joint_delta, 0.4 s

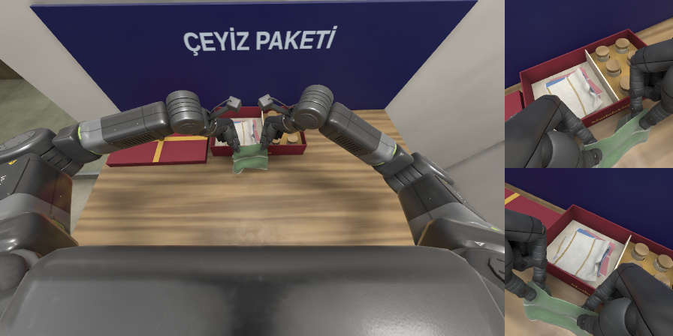R joints 52 33 -55 118 54 -84 68, 403 -32 166, -29 34 -89, 96 16 -25, 0, tips 15 40 125, 16 55 127, 6 45 63, -10 43 56, -22 42 51. L joints 67 42 -75 122 56 -72 85, 397 52 165, -25 -38 -89, -97 5 25, 0, tips 16 -37 125, 16 -53 126, 6 -45 63, -10 -43 56, -22 -42 51. Torso joints 342. Base. Head 0 60. Camera 65 4 616, 49 0 -87, 0 -100 0

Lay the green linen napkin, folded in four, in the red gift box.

R498504502503501502499500t501513496i502487496m500500501r499500500l501499500 L501497499500499497503500t501479492i504523491m500500500r500501501l500500500 B514552500
